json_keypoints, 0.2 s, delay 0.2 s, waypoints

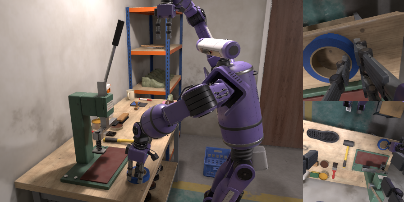R 336 48 654, 0 0 -100, 0 100 0, 128. L 405 411 49, 17 0 -99, -1 100 0, 14. Camera 68 1318 718, 26 -92 -30, -96 -26 -2
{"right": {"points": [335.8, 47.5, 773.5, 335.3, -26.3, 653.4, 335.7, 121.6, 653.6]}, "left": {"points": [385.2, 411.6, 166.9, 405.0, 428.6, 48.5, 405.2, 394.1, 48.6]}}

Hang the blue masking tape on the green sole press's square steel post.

{"right": {"points": [335.1, 46.8, 773.7, 334.7, -27.0, 653.6, 335.1, 121.0, 653.9]}, "left": {"points": [391.5, 405.5, 253.1, 411.3, 416.2, 134.8, 411.6, 396.2, 134.7]}}
